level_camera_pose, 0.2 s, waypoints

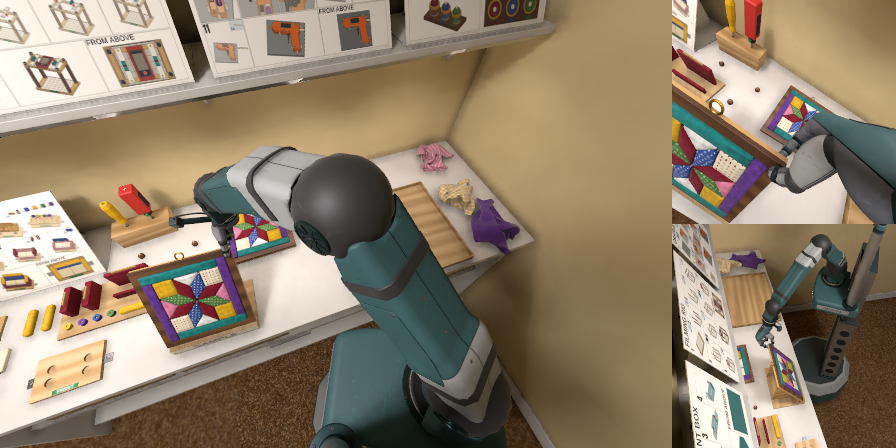R -288 626 340, -4 89 -46, -27 44 86, 4, tips 16 33 123, 16 59 124, 7 44 64. Base. Head 9 56. Camera 864, 0 83 56, 100 0 0
R428656335496589454473544586004t500500500i500500500m500500500 B500500500 E500500

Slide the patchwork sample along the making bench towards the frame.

R433656339500589454471544585000t499507498i501495498m500501499
